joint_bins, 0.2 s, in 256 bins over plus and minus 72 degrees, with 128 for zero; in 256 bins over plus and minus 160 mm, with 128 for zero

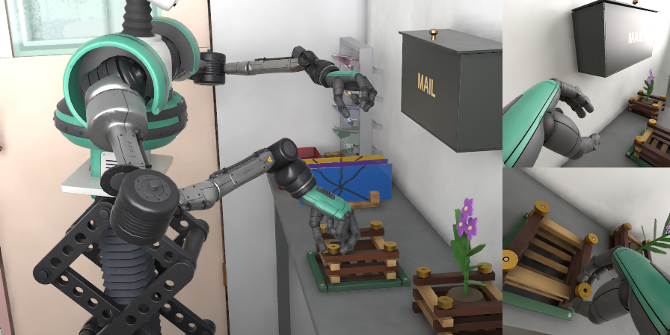R joints 34 57 -50 126 24 -75 61, 449 -182 87, 0 -1 -100, 100 -3 0, 24, tips 16 27 125, 24 65 126, 6 67 126, -10 43 56, -22 41 51. L joints 39 72 -34 112 115 -30 -5, 519 170 291, 11 -70 -71, -85 30 -43, 32, tips 15 -23 124, 24 -71 125, 6 -70 125, -10 -40 66, -21 -39 59. Torso joints 250. Base. Camera 402 -1432 641, -8 95 -29, 100 8 -4

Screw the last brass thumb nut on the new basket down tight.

135 139 124 122 158 157 83 80 128 127 128 128 129 128 128 128 128 128 127 131 128 128 130 128 128 128 128 128 128 128 85 128 128 128 128 128 128 128 128 128 128 128 128 128 128 128 128 128 128 128
